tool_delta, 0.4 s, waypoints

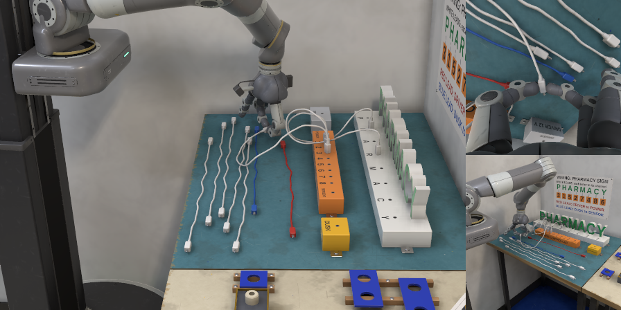R 71 834 1865, -3 100 9, -37 -9 92, 11, tips 0 -19 157, 30 112 167, 0 15 160, -30 114 165. Base. Camera 1660, -1 44 90, 100 3 0

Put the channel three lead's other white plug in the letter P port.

R483496418500500501489t500503499i500497502m500496498r500493504 B500500500
